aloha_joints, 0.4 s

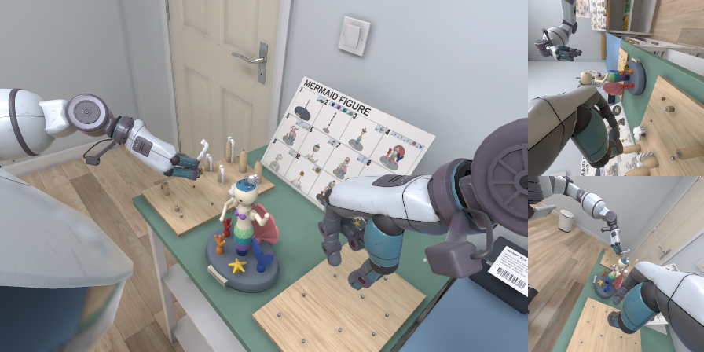R joints 148 56 -87 129 116 -62 -5, 517 -59 273, 0 0 -100, 18 98 0, 7, tips 21 39 153, 24 78 155, 9 54 93. L joints 145 108 -110 130 123 -33 -106, 581 409 127, 82 -6 -57, 1 100 -9, 0, tips 24 -46 132, 27 -71 135, 9 -54 81. Torso joints 291. Camera 239 -167 609, 57 56 -60, 74 -67 8
[2.525, 1.885, -1.926, 2.269, 2.138, -0.576, -1.847, 0.00, 0.024, -0.046, 0.132, 0.027, -0.071, 0.135, 0.009, -0.054, 0.081, 2.584, 0.974, -1.514, 2.244, 2.033, -1.083, -0.086, 0.06, 0.021, 0.039, 0.153, 0.024, 0.078, 0.155, 0.009, 0.054, 0.093, 0.291]

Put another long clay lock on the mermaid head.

[2.668, 1.986, -2.080, 2.322, 2.248, -0.415, -2.182, 0.00, 0.024, -0.047, 0.131, 0.027, -0.068, 0.134, 0.009, -0.054, 0.081, 2.584, 0.974, -1.514, 2.244, 2.032, -1.084, -0.085, 0.05, 0.022, 0.039, 0.153, 0.024, 0.078, 0.155, 0.009, 0.054, 0.092, 0.291]
